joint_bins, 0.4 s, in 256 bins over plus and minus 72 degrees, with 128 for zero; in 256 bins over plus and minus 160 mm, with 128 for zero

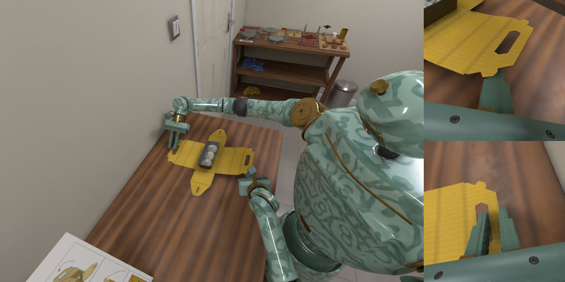R joints 49 58 -23 55 -101 95 -111, 572 -482 15, 40 65 -65, 85 -53 1, 14. L joints 57 3 -81 108 -141 55 -22, 291 -230 34, -15 -85 -50, -99 17 -1, 0. Torso joints 235. Base. Camera 539 160 712, -17 -66 -73, -97 25 -1

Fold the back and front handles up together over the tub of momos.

120 131 134 138 131 121 131 29 130 127 128 126 133 127 125 0 128 128 128 128
